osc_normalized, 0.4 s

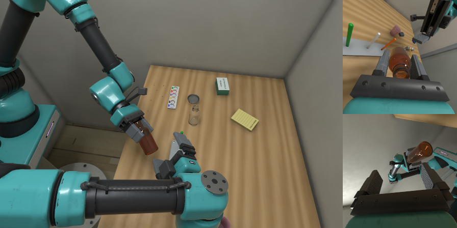R 714 -100 270, -35 90 -27, -53 -43 -73, 94. L 625 -16 216, 72 -62 -32, -39 -73 56, 47. Camera 726 -351 780, -2 60 -80, 100 4 1

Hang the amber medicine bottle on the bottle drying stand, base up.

[0.000, 0.000, 0.000, 0.000, 0.000, 0.000, -0.99, 0.039, 0.058, 0.148, -0.376, -0.243, 0.036, 0.20]
